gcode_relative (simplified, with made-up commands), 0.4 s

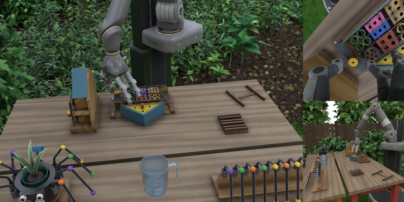R 175 -438 106, 0 0 -100, 98 18 0, 32, tips 0 -29 176, 30 108 169, 0 26 178, -30 108 170. Base. Camera 1219 -1091 863, -64 53 -56, 65 76 -4

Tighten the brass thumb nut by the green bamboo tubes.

G91 G1 X0.3 Y-0.2 Z0.6 A0.2 B0.4 C47.4 S33.8
M100 (index) 0.0 7.0 -6.0
M100 (ring) 0.0 7.5 -5.8
